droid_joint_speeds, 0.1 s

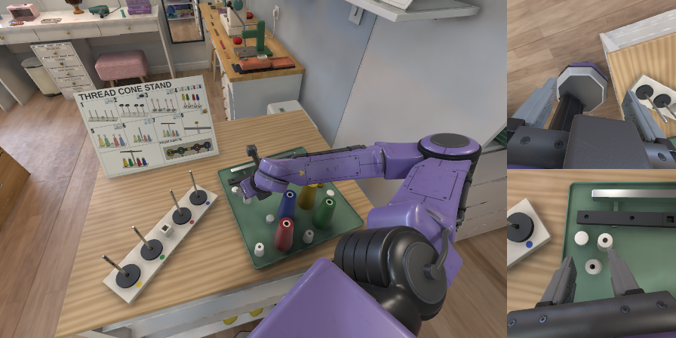R joints 120 92 41 137 24 71 46, 443 -329 72, 54 -6 -84, -12 -99 0, 45. L joints 137 67 55 119 74 109 -134, 427 278 228, 0 0 -100, 56 -83 0, 94. Torso joints 686. Base. Camera 109 -53 640, 50 -45 -74, -67 -74 0

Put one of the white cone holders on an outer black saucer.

[-0.17, -0.22, -0.21, -0.12, -0.24, -0.30, 0.45, 0.52, -0.01, -0.01, 0.00, -0.01, 0.00, 0.00, 0.00, 0.00, 0.000, 0.000, 0.000, 0.00]
